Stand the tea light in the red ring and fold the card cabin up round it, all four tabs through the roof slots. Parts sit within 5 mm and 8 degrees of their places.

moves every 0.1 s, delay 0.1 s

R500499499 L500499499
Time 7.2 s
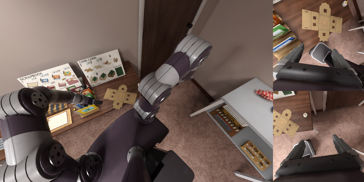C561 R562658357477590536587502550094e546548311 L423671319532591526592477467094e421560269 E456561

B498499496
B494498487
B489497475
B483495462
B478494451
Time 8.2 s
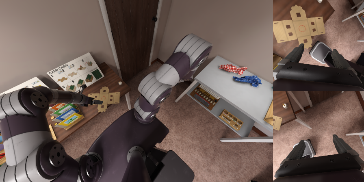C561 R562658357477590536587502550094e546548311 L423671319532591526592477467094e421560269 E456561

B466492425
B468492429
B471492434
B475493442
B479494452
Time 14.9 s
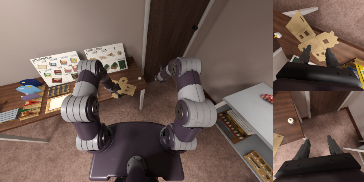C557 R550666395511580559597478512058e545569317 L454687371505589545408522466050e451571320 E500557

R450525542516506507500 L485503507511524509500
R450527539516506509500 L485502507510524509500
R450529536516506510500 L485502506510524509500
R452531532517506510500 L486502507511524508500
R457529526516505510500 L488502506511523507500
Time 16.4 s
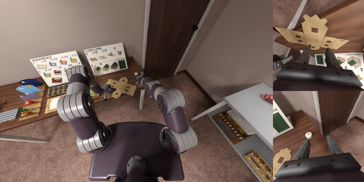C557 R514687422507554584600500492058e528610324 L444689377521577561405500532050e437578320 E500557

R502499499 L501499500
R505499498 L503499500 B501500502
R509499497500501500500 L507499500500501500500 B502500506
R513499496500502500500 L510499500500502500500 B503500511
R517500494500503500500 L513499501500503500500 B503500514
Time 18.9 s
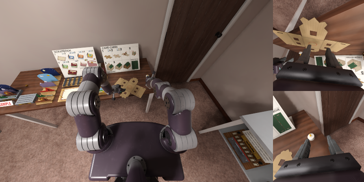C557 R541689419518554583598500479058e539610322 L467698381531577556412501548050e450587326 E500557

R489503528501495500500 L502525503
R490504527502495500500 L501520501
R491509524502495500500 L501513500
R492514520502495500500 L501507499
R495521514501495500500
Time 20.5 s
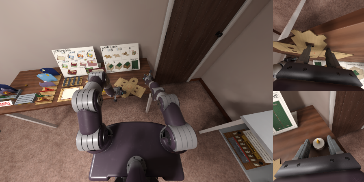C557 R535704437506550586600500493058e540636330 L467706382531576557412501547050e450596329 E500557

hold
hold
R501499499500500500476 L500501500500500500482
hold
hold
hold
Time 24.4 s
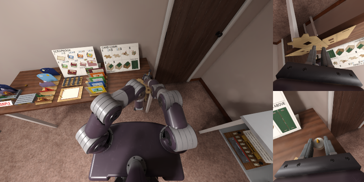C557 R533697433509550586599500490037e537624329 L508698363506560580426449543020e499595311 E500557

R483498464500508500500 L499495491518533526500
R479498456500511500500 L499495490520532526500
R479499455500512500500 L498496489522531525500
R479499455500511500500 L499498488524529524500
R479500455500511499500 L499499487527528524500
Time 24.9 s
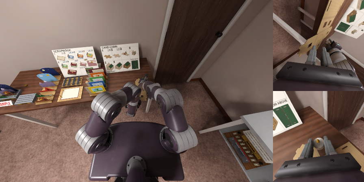C557 R524696413522550584597501474037e525614321 L508696359533539586490411544020e492607315 E500557

R480500455500511499500 L498500487530526522500
R481500457500511500500 L497501486533524520500
R484505465500508500500 L497502484536522518500
R488510475 L497503483536519515500
R494507487 L497503489523511509500
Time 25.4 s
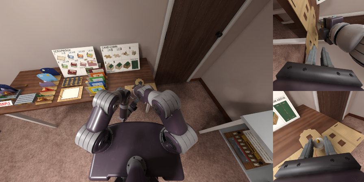C557 R514698392536550579591500459037e514612314 L508697351562507578534408481020e474627319 E500557

R499502495 L498501496
hold
hold
R502505501
R503510502
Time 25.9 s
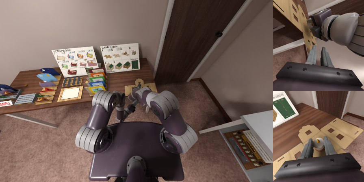C557 R513700391536550579591500458037e513614314 L507697349566500575537413467020e471630318 E500557

R502510501
R501506500 L501499499
hold
hold
hold
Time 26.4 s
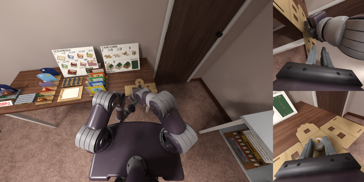C557 R514704391536550579591500458037e514617314 L507697349566500575537413467020e472630318 E500557

R500500499500500500519
hold
hold
hold
hold
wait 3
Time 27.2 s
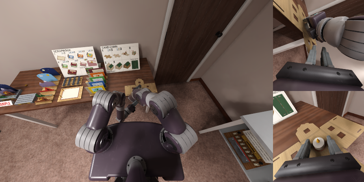C557 R514704391536550579591500458056e514617314 L507698349566500575537413467020e472630318 E500557

R501494498
R504475495501498497500
R509457492501496491500
R519463488502490481500
R528478486503485471500
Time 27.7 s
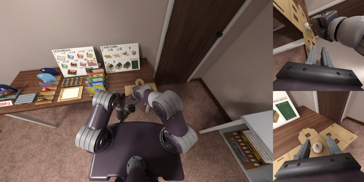C557 R518691388536544582593487466056e516606312 L507697349567500575537413467020e472630318 E500557

R532489486504483466500
R533493486505482464462
R532495485505482464500
R531495484505482464500
R531497484505481465500
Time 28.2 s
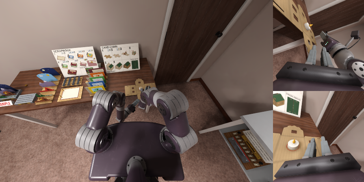C557 R535687381526516595574433491018e526611311 L507697349566500575537413467020e471630318 E500557

R531500484504481465500
R528508486504482465500
R525516488505482465500
R521523491505481465500
R516525492504482467500
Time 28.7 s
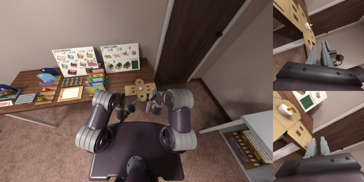C557 R549693375496501600519402501018e551625313 L507697349566500575537413467020e471630318 E500557

R509516494503489479500
R503506497
R499500499500499499500
R499499499
hold
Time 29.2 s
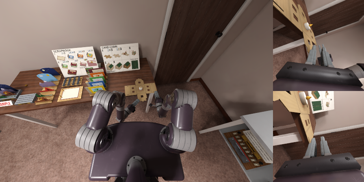C557 R551698374486500599500400500018e559630312 L507697349566500575537413467020e471630318 E500557

R501501499 L500500500500500499496
R501509501 L501506500496501495500
R500517503 L502512501491501490500
R500520505 L503515501489501488500
R500518507 L504514501489501488500
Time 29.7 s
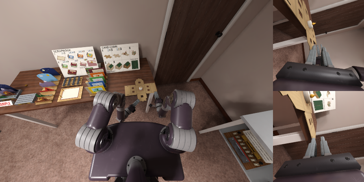C557 R552704376486499599500400500018e559636312 L508702350567500574526406476020e471634318 E500557

R500511510499500500500 L504514502489500488500
R499503512 L505513503489500488500
R498499508 L507510505489501488500
R499499502 L509506508489501489500
L510502511492500492500
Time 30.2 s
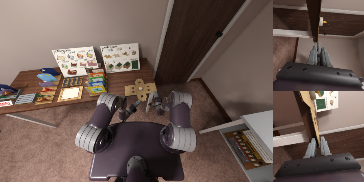C557 R551707380486500599500400500018e558639313 L512708353568499573503400496016e474640317 E500557

L511499512496500496500
L508499507
hold
hold
R499499499500500500482
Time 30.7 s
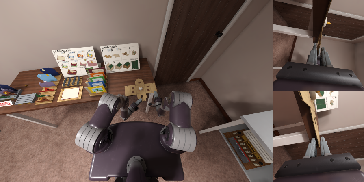C557 R551707380486500599500400501018e558639313 L515708356568500573500400499016e476640317 E500557

hold
hold
hold
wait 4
R499498500 L499498499
hold
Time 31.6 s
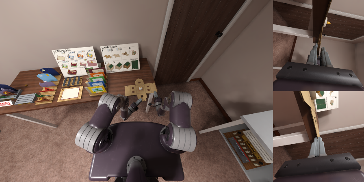C557 R551707380486501599500400501001e558639313 L515708356568500573500400499016e476640317 E500557

R499499499 L499499499
hold
hold
L499492500489500498500
L499486501478500497500
L500483502474500497500
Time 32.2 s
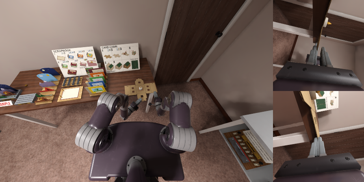C557 R551707380486501599500400501001e558639313 L514705356568513572497402520016e476631320 E500557

L500483503474500497500
L499484505474501496500
L499484507474501496500
L498485508474500497500
L498485509473500497500
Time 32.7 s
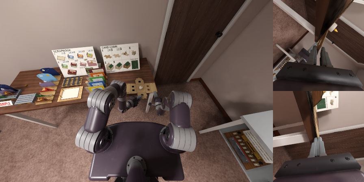C557 R551707381487501599500400501001e557639313 L514698359570538561492420559016e473606326 E500557

L498487511473500496500
L498488512474501496500
L498489513474501497500
L498490514473500497500
L498493515473500497500
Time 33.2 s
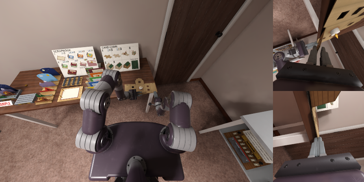C557 R551707380487500599500400501001e557639313 L513692366573557537488458590016e467591330 E500557

L497494515474501497500
L497496516474501497500
L497497514475500498484
L497499508484500499500
L499499502
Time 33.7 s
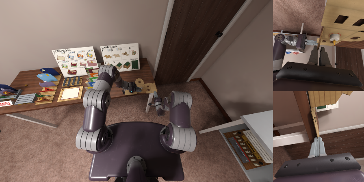C557 R551707380487501599500400501001e558639312 L512690374576564510488499599002e463591335 E500557

hold
R499497500501500498500 L500499498500500500500
R499490500502500489500
R498483500503500479500
R496480499504500474500
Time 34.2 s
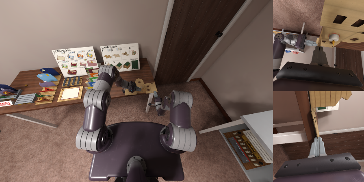C557 R551704380486501599484401498001e557635313 L512690374576564511487499599002e463591335 E500557

R494480499504500473500
R492481499504500474500
R490481499504500474500
R488482498504500473500
R488483498504500473500
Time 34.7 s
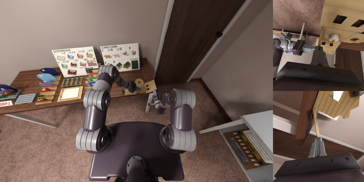C557 R547694380487501599439421493001e554626313 L512690374576564511487499599002e463591336 E500557

R486485498504499474500 L501499498
R485486498504499474500
R484488498504500473500
R483489498504500473500e485490504
R482491498504499474500e485492505 Le500502500
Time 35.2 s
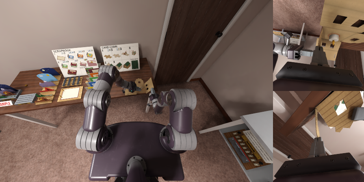C557 R539687379487500599409460488001e547619314 L512691374576565511487499599002e463592336 E500557

R481493498504499473500
R481495497504500473500
R481497497503500473500
R481499497503500474500
R483500497503500475500
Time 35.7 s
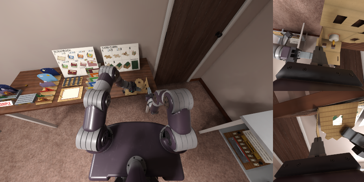C557 R530684377487500599401508487001e539617313 L512691374576564511487499599002e464592336 E500557

R489501498502499484500
hold
hold
hold
R492501499500499496500 L501500499499501497500
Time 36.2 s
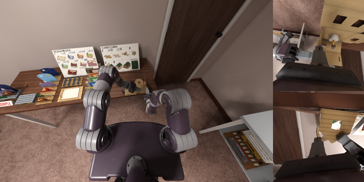C557 R527684377487499599403522487001e537617313 L512691374576565511487499599002e463592336 E500557

R489500498500500493500 L498502499498501494500
R492500499500500495500 L498501499498501495500
hold
R499500499
hold
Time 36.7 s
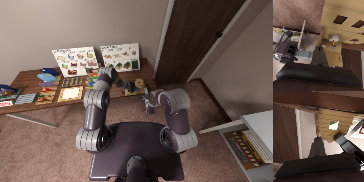C557 R525684377487500599405529487001e534617312 L511692374579561510487501599002e461595336 E500557

R499500499500499499500
R497501499501499494500 L501500498499500498500
R496501499501500489500
R495502499502500486500 L501500498499501498500
R495502499502499486500
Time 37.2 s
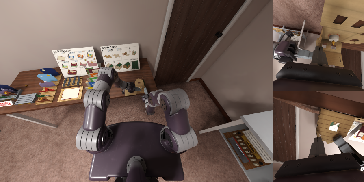C557 R523685376487500599410543488001e533617312 L511692374580559510487501599002e461596337 E500557

R497501499501499492500
hold
R499500500500500500500
hold
hold
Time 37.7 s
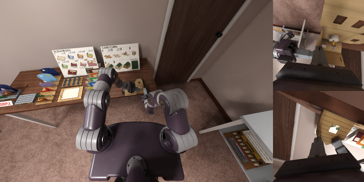C557 R523685376487500599414550489001e532618312 L511692374580559510487501599002e461596337 E500557

L501499498500501500522
hold
R500500499
hold
L499498499
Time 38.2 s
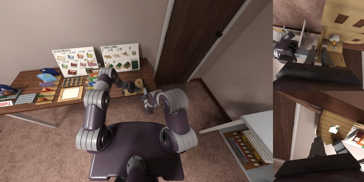C557 R522685377486500599414549488001e532618312 L511692374580559509488501599024e461596337 E500557

L491493498
L483487497
L480485497
L482485497
L488491498
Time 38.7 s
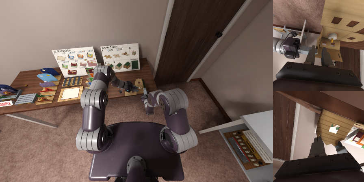C557 R523685377486499599414549488001e533618312 L503686373580559509488501599024e456590336 E500557

hold
hold
hold
hold
hold
L498497512513504506500
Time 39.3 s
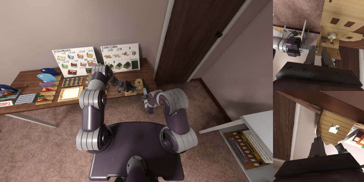C557 R523685377486500599414549488001e532618312 L502686373580559509488501599024e455590335 E500557

L495495525527508512540
L494493530532510515540
L494494531533511516540
R501500498501500500500 L494495532533511516522
R501500496503500500500 L494496531533510516500
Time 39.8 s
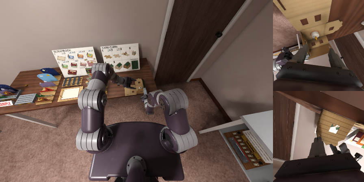C557 R523685376486499599414549489001e533618312 L499683389567567531513449585084e458586333 E500557

R501501494505500501500 L494497532533510516500
R501501493507500501500 L494499532533510516500
R501501493508500501500 L495501531533510515500
R501501493508500501500 L495501531533510515500e501522502
R501501494506500501500 L495502531534510515500
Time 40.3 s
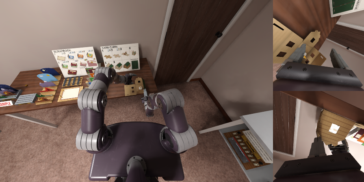C557 R523685373486485598413549495001e533626311 L496683406558558557545419537084e459592333 E500557

R501501495504500501500 L495502528532509515500
L496500517520505509500
hold
L500499500502500500500
hold
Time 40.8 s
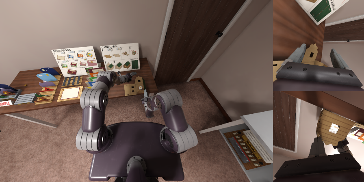C557 R523685372486481597413548497001e533628310 L495683414557547568558419507084e459600333 E500557

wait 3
L501499499
hold
L501499499
hold
hold
L502506502495496495500
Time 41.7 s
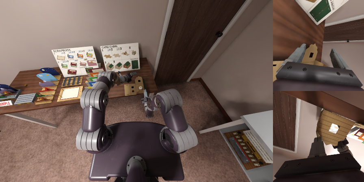C557 R523685372486481597413548497001e533628310 L495683414557547568558419507084e459600333 E500557

L504513504491493490500
L504516505489492487500
L504515507489491487500
L506514508489491488500
L508512508490492489500
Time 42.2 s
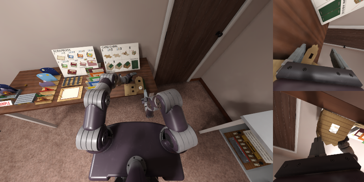C557 R523685372487481597413548497001e533628310 L497690417557547567539413529084e461609335 E500557

L510511511494495492500
L512510512499499498500
R500500500 L511502506504504505500
R500499501498500500500 L508493499508508509500
R500499502496500499500 L507491495510511511500
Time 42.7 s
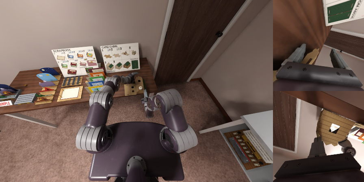C557 R523685372487481597413548497001e533627310 L503694422558547566535412533084e463615336 E500557

R500499503495500499500 L507495494510512511491
R499499505494500499500 L505499493510511511500
R499499506493500499500 L504503491510511511487
R499499505492500499500 L503504491509512510500
R499499505493500499500 L502504491509512510493
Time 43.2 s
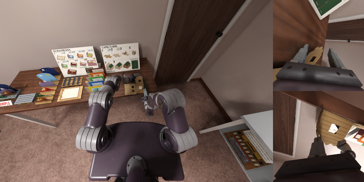C557 R523684375487494599413549491001e532620311 L505694418562548562559419504067e463615336 E500557

R499500504495499499500 L501502490510512510500
R499500502496499500500 L501500490510512510493
L501499490510511510500
R500500500499500500500 L501498490510511510493
L501498490511511511500
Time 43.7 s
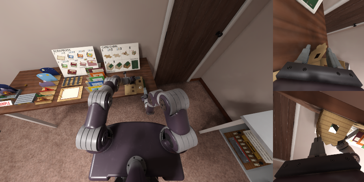C557 R523684376487500599414549488001e533616312 L506695414565549558570432479047e462614335 E500557

L501498490511510511493
L501498490510510511500
L500498490510510511493
L500499490510510511500
L500499491510510511500
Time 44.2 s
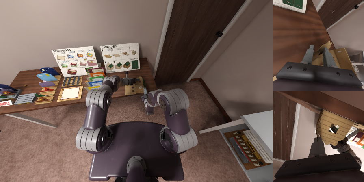C557 R523684376487500599414550489001e533616312 L506694409566552555575454453034e462611333 E500557

L501499490510511511500
L502499489510511511500
L502499489510511511500
L502499489510511510500
L502500488510511510500
